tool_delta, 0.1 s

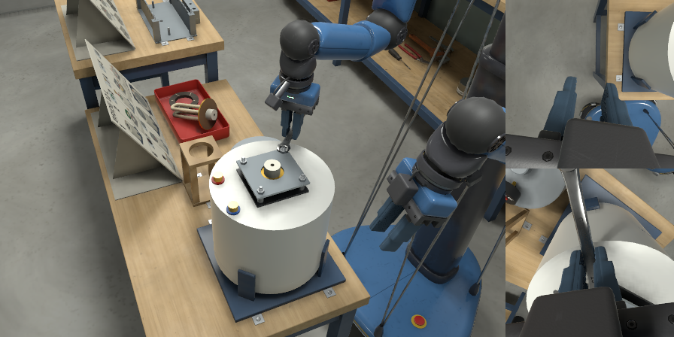R 93 688 840, -1 100 0, 92 1 -39, 13. L 217 608 485, -37 93 -8, -22 0 98, 30. Base. Camera 1691, 1 69 72, 100 -1 0

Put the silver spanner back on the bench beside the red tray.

R505499499500500499487 L500500500
